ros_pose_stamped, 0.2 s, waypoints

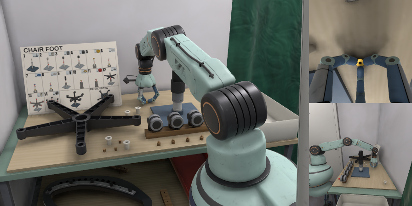R 33 -692 17, 0 0 -100, -66 -75 0, 16, tips 0 -16 132, 14 8 132, -14 8 132. Base. Camera 294 576 581, -21 -89 -40, -97 24 -2
pose: {position: {x: 0.0335, y: -0.6919, z: 0.0169}, orientation: {x: -0.936, y: 0.353, z: -0.001, w: 0.002}}
gripper: {position: 0.0157}
thumb: {thumb_x: 0.0000, thumb_y: -0.0164, thumb_z: 0.1322}
index: {index_x: 0.0135, index_y: 0.0075, index_z: 0.1323}
middle: {middle_x: -0.0136, middle_y: 0.0077, middle_z: 0.1321}
base: {forward: 0.0000, left: 0.0000, turn_left: 0.000}

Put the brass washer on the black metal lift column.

pose: {position: {x: 0.0279, y: -0.6846, z: 0.0499}, orientation: {x: -0.936, y: 0.353, z: -0.001, w: 0.001}}
gripper: {position: 0.0006}
thumb: {thumb_x: 0.0000, thumb_y: -0.0143, thumb_z: 0.1310}
index: {index_x: 0.0085, index_y: 0.0050, index_z: 0.1291}
middle: {middle_x: -0.0095, middle_y: 0.0057, middle_z: 0.1295}
base: {forward: 0.0002, left: 0.0001, turn_left: 0.000}
